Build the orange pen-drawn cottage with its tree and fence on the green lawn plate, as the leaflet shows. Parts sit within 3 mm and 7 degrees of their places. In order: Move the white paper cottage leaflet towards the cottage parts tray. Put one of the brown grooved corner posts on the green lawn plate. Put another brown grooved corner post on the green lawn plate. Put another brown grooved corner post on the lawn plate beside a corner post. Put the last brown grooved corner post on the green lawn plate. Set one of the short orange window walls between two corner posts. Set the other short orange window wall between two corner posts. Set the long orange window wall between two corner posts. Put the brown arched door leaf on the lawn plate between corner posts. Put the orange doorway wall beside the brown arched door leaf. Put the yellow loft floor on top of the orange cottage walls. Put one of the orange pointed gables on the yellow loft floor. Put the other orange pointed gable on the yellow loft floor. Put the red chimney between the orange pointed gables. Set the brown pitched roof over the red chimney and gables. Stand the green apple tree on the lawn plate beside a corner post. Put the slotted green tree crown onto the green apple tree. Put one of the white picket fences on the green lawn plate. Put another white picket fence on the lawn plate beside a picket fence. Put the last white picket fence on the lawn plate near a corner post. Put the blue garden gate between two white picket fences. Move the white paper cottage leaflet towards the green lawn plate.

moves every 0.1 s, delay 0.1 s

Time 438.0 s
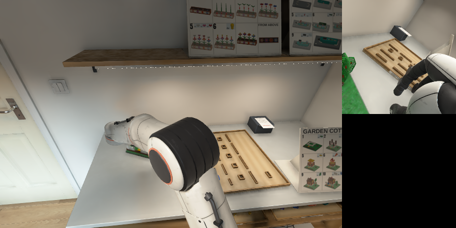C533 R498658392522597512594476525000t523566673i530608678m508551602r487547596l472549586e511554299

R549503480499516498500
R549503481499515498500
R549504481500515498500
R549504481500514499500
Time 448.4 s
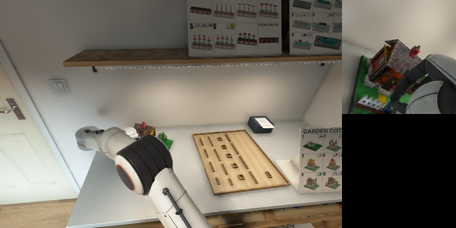C533 R453665411530594514557471577000t525571672i532588676m508552602r487547596l472549586e489573309

R501499500
R500499499500500501500
R499499499
R500499499501500502500
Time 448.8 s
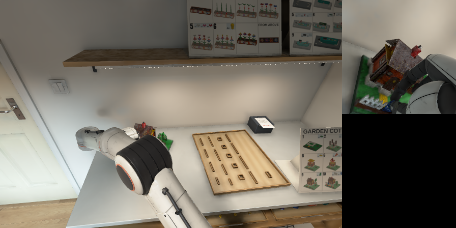C533 R452666411529595514557471577000t525571672i532588676m508552602r487547596l472549586e489573309

R502500499502500504500
R504500498503500506500
R505501498502500507500
R505500498502500508500
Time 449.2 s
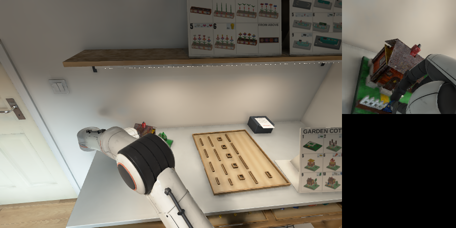C533 R453666411523596516559473576000t525571672i532588676m508552602r487547596l472549586e492570307

R505501498502500508500
R504502497502500507500
R503503497502500504500
R502503498
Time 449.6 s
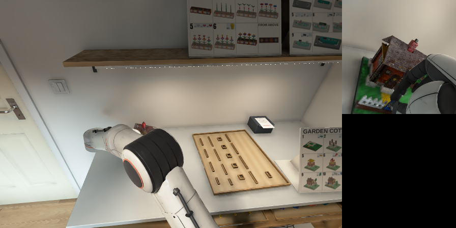C533 R453667411513597519562477575000t525571672i532588676m508552602r487547596l472549586e495566305

R501502499
hold
hold
Rt498491501i500507499
Rt497487502i499507499
